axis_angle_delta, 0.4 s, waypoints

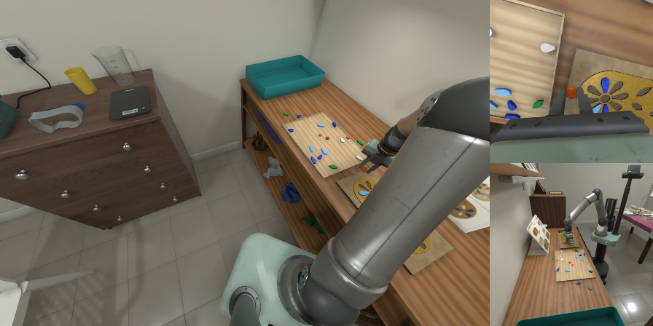R 533 -152 66, 0 0 -100, -46 -89 0, 23. Base. Camera -1 177 640, 52 21 -82, 38 -93 0

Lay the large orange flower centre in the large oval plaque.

position: -7.1 -4.9 -1.2; rotation: -0.01 0.04 -1.00 6.1; gripper: 1.9
base: 0.0 0.0 0.0
